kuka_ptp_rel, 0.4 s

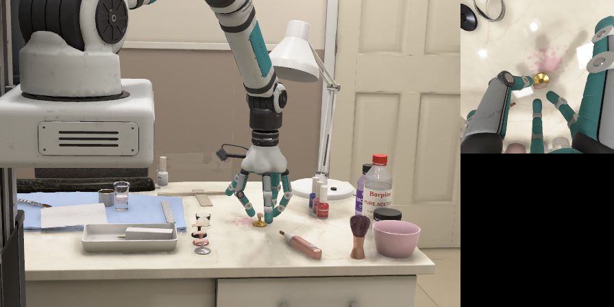R joints -57 68 71 0 42 42, 413 536 39, 0 -1 -100, 97 26 0, 35, tips 0 -26 146, 113 -36 129, 15 21 146, -15 21 146, -113 -36 129. Torso joints 764. Camera 158 -1004 504, 11 97 -21, 99 -11 3

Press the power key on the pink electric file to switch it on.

PTP_REL {A1 6.88, A2 -6.16, A3 10.84, A4 0.01, A5 -4.84, A6 -22.15}
GRIP(38.4)
